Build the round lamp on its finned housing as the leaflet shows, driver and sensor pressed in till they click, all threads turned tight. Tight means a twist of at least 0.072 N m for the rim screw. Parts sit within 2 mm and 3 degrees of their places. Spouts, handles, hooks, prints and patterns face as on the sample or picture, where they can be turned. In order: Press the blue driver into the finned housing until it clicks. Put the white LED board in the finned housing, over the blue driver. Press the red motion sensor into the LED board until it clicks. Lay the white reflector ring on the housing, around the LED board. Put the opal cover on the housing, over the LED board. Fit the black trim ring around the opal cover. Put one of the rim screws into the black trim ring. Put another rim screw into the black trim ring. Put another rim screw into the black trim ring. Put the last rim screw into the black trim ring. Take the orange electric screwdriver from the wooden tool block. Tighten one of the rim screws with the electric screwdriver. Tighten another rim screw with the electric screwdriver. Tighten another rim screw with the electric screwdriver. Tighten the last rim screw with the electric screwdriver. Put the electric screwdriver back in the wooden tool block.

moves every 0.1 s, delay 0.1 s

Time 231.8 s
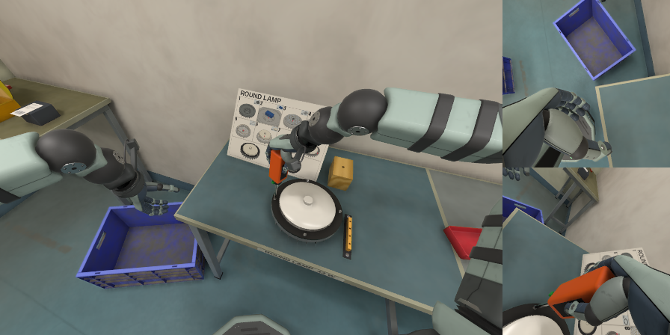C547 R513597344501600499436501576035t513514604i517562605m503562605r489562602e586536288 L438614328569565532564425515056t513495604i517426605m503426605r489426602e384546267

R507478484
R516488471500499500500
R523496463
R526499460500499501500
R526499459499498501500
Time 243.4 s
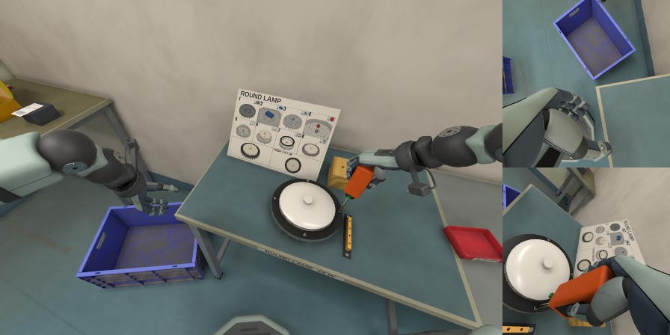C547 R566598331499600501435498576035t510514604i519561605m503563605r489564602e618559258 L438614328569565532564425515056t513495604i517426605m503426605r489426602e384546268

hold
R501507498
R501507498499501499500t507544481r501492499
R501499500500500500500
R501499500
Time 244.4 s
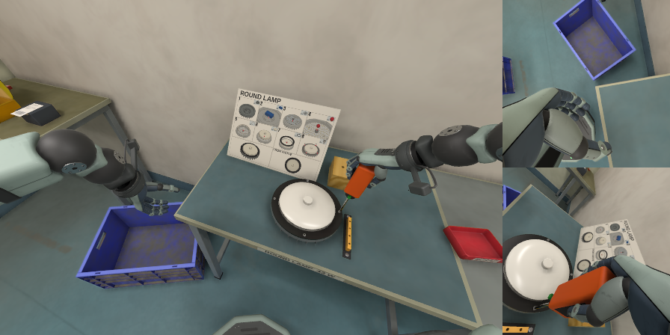C547 R566597331499600501435498576035t508514604i520560605m504564605r489565602e618559257 L438614328569565532564425515056t513495604i517426605m503426605r489426602e383546268

R500500499500494500500
R500500498500493500500
hold
hold
R499500499501497500500
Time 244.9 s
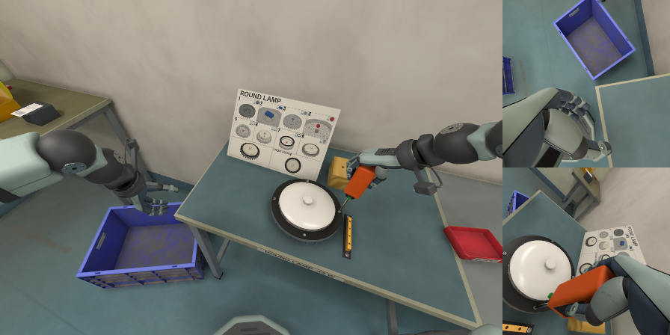C547 R566597331499600501429499571036t511514604i520561605m504563605r489564602e617559258 L438614328569565532564425515056t513495604i517426605m503426605r489426602e383546268

R499500499501493500500t510545480i497476491
hold
hold
hold
R500500499500496500500
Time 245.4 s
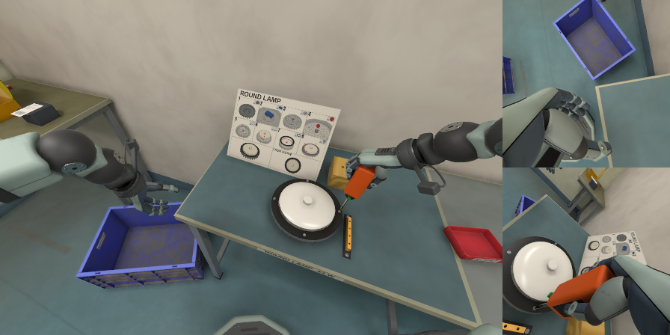C547 R566597331499600501425498566036t514513604i519561605m503562605r489562602e617559258 L438614328569565532564425515056t513495604i517426605m503426605r489426602e383546268

R500500499500492500500
R500500499500494500500t505545480m500486495
hold
hold
R500494499t502545480i499474491
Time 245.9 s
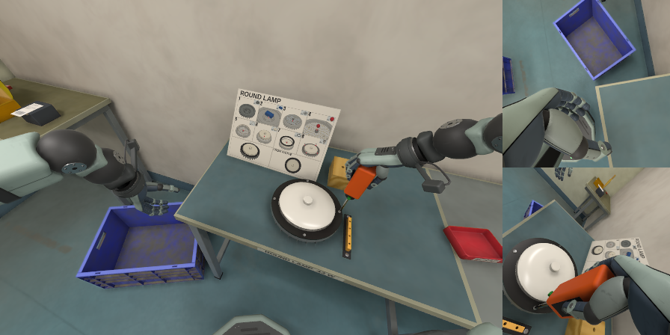C547 R566597331499600501419499559035t517513605i518561605m502561605r489561602e617558259 L438614328569565532564425515056t513495604i517426605m503426605r489426602e383546268

R500487500
R500479504501503500500
R501476506501506500500t501545480i498475491
R503484512501511500500
R505493518500515500500
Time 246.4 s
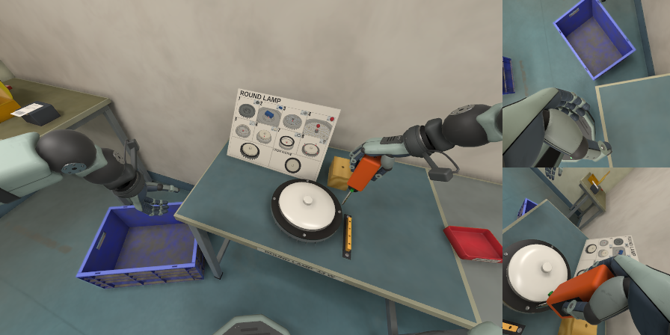C547 R566590333499600501423498564035t516513605i519561605m502561605r489561602e615554260 L438614328569565532564425515056t513495604i517426605m503426605r489426602e383546268

R507498521500518500500t500545480
R507499521500518500500
R507499520501518500500
R506498519501518500500
R506497519500518500500
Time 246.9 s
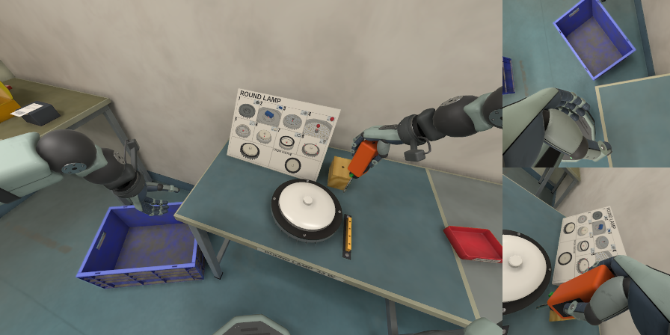C547 R570590345499600502449498586035t514513605i519561605m502562605r489562602e613550263 L438614328569565532565425515056t513495604i517426605m503426605r489426602e383546267

R506497519500518500500
R506498520501517500500
R506498520501517500500
R507498520500518500500t500545480
R507498519500518500500
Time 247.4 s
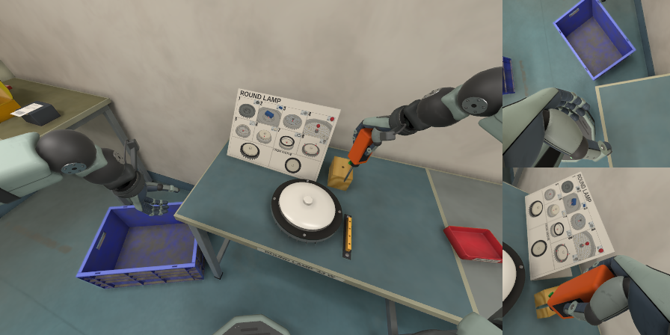C547 R574590357499600502480498598035t514513604i519561605m502562605r489562602e608546270 L438614328569565532565425515056t513495604i517426605m503426605r489426602e383546267

R506498519501518500500
R506498519501518500500
R506498520500518500500e481495521
R506498520500517500500
R506498519500517500500
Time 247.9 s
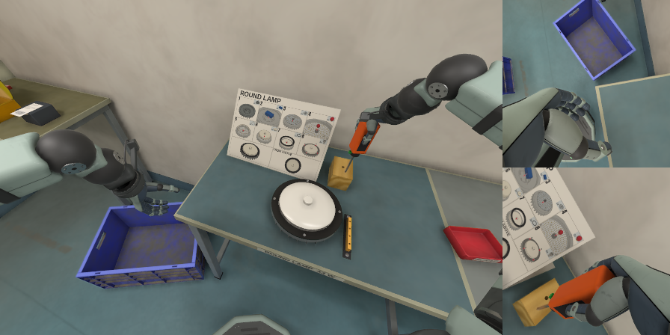C547 R578590368499600502514498599035t511514604i519561605m502563605r489563602e599541279 L438614328569565532565425515056t513495604i517426605m503426605r489426602e383546267

R506497518500517500500
R505497514501513500500
R504498509501509500500
R502498503500505500500
Rt505544481
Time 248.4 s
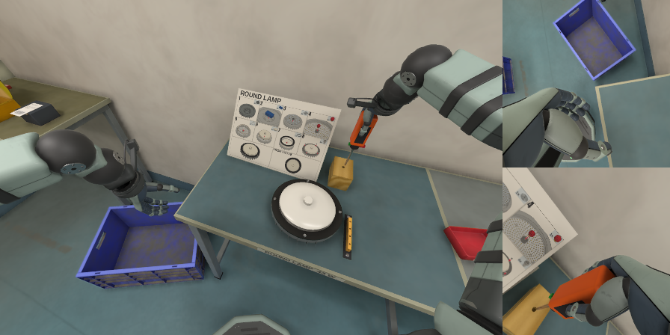C547 R581589377499600502537498593035t510514604i519561605m502563605r489563602e590539287 L438614327569565532564425515056t513495604i517426605m503426605r489426602e383546267

hold
hold
hold
R500500499500502500500
R501502499500503501500
R500504498500502501500
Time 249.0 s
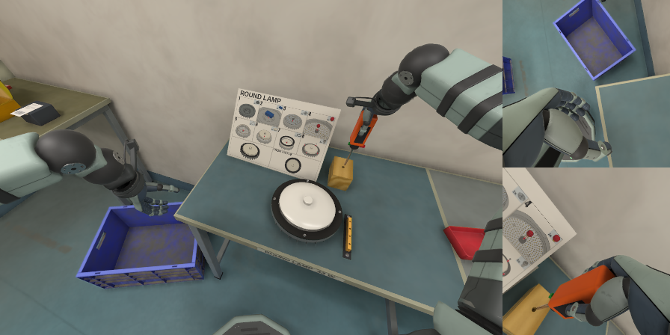C547 R581590377499600502539499592036t511514604i519561605m502563605r489563602e589539288 L438614327569565532564425515056t513495604i517426605m503426605r489426602e383546267

R500504498
R500504498
R500505498
R499505498
R499505498
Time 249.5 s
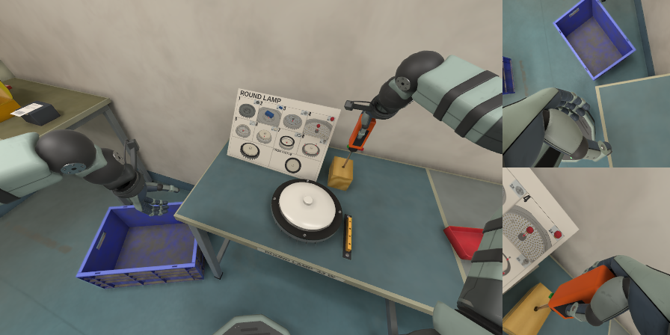C547 R581593377498600502541499591036t511514604i519561605m502563605r489563602e589540288 L438614327569565532564425515056t513495604i517426605m503426605r489426602e383546267

R500508499
R500512499
R500515498t506544481
R500517498
R500516498
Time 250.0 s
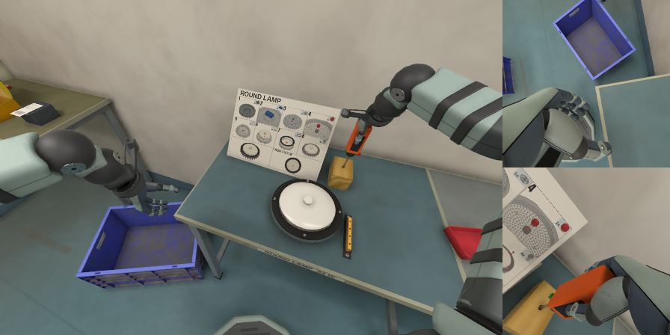C547 R581599377498600502541499591036t511514604i519561605m502563605r489563602e591543289 L438614327569565532564425515056t513495604i517426605m503426605r489426602e383546267

R500514498
R499510499
R499507499
R499502498
hold
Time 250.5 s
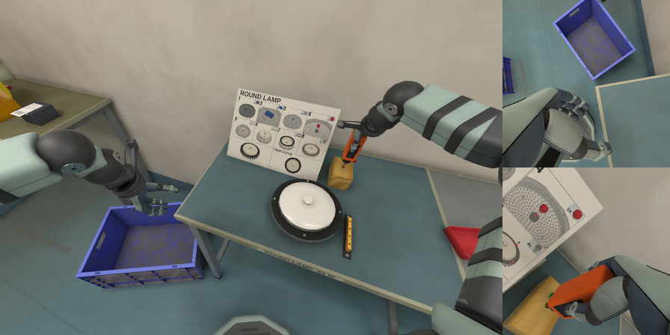C547 R581607377498600502541499591036t512514604i519561605m502563605r489563602e592546289 L438614327569565532564425515056t513495604i517426605m503426605r489426602e383546267

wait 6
R499498499t501525494i499487497m501492498r501497500
Rt499500500i500499500m500499500r500499500
R499499498t500499500i500501500m500501500r500501500
hold
Rt500501500i500501500m500501500r500502500
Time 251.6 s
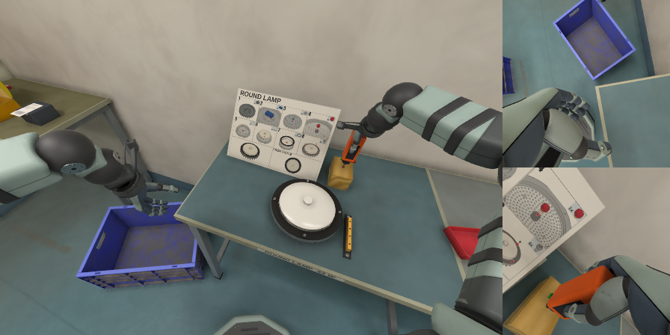C547 R581607377498600502541499591039t512511605i519562606m503563605r489563602e592546289 L438614327569565532564425515056t513495604i517426605m503426605r489426602e383546267

Rt500500499i500501500m500501500
Rt500497499i500505500m500505500r500505500
Rt501494499i499508499m500508499r500508500
R500499499t501493500i499510500m501510500r500511500
Rt500493501i499511500m501511500r500511500
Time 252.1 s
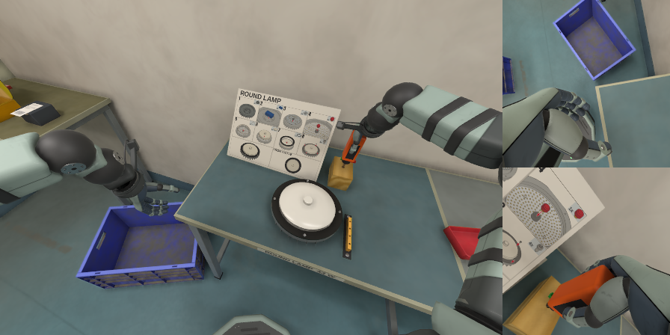C547 R581607377498600502541499591047t512508604i519567605m502568605r489569602e592546290 L438614327569565532564425515056t513495604i517426605m503426605r489426602e383546267

Rt500494500i499509500m501509500r500510500
Rt500497500i500505500m500505500r500505500
Rt500499500i500501500m500501500r500501500
Ri500499500m500499500
Rm500498500r500498500
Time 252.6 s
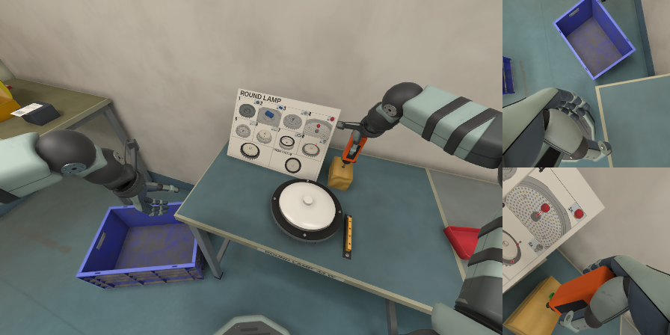C547 R581607377498600502541499591066t513501604i518579605m503579605r489580602e592546290 L438614328569565532564425515056t513495604i517426605m503426605r489426602e383546267

hold
hold
R500493498
R500486498
R500476499
R500469499
